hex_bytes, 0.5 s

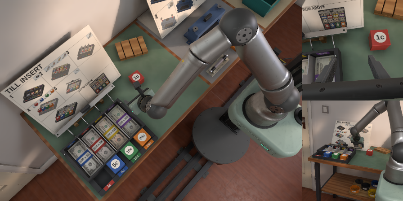R -73 933 349, -44 76 48, 74 0 67, 67. Base. Camera 1038, 1 94 33, 100 -1 0

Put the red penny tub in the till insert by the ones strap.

A5ABB5A9D7D27FB83D64A800800800
